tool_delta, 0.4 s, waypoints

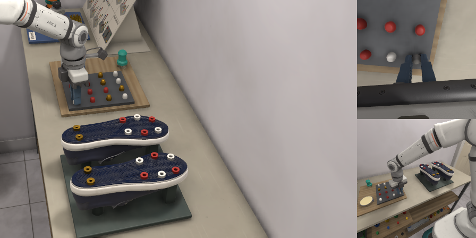R -237 843 1188, 1 100 0, 49 0 -87, 15. Base. Camera 1663, 6 60 80, 100 -10 0

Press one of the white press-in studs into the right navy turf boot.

R500500488500500500485
